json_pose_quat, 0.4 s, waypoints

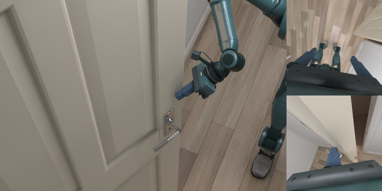R 469 -468 1173, 48 -62 -62, -87 -42 -25, 0. L 352 -23 1147, 0 0 -100, 0 -100 0, 110. Camera 1253 -184 2480, -48 -25 -84, -41 91 -4
{"right": {"position": [0.469, -0.468, 1.173], "rotation": [0.126, 0.733, -0.522, 0.418], "gripper": 0.000}, "left": {"position": [0.352, -0.023, 1.147], "rotation": [0.001, 1.000, 0.000, 0.000], "gripper": 0.110}}

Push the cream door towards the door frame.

{"right": {"position": [0.456, -0.503, 1.172], "rotation": [0.122, 0.687, -0.566, 0.440]}}
